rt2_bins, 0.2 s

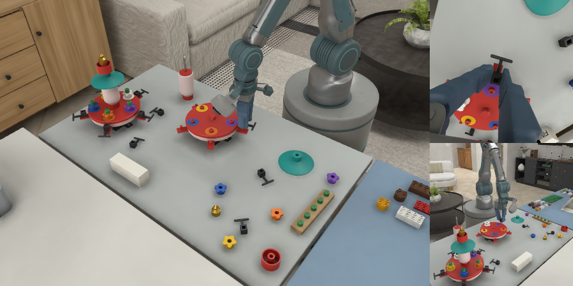R 407 -115 827, 0 0 -100, 95 30 0, 17. Base. Camera 1216 465 1640, -56 -49 -67, -64 77 -3

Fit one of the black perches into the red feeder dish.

0 128 127 124 128 128 129 255 128 128 128
